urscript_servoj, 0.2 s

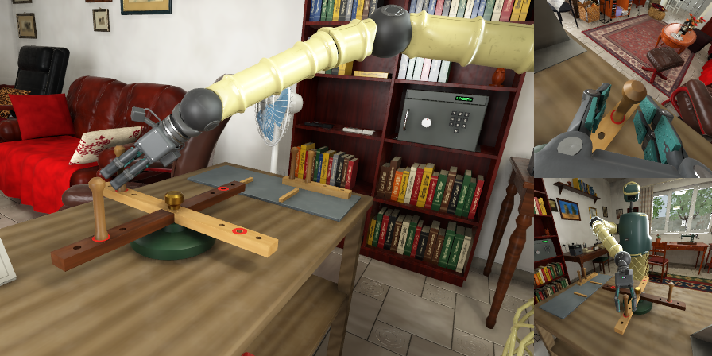R joints 98 -11 54 57 66 28 69, 983 349 892, 67 37 -64, 49 -87 0, 50. Torso joints 639. Base. Camera 349 793 1124, 49 -82 -30, -85 -53 7
servoj([1.7035, -0.1878, 0.9399, 1.0008, 1.1504, 0.4959, 1.2124])
rq_move(141)
set_torso([0.639])
set_base([0.000, 0.000, 0.0000])

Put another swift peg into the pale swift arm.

set_base([0.000, 0.000, -0.0001])
